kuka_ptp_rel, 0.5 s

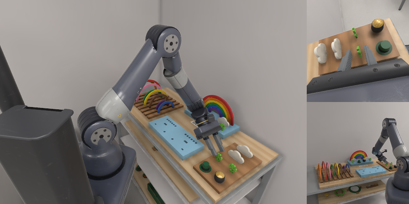R joints 51 50 94 117 -55 134, 209 -446 82, -55 -48 -68, -66 75 0, 35. Torso joints 533. Base. Camera -393 -279 640, 86 15 -49, 17 -99 -1

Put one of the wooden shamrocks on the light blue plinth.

PTP_REL {A1 0.96, A2 2.55, A3 -0.46, A4 -1.96, A5 1.42, A6 2.01}
GRIP(18.9)
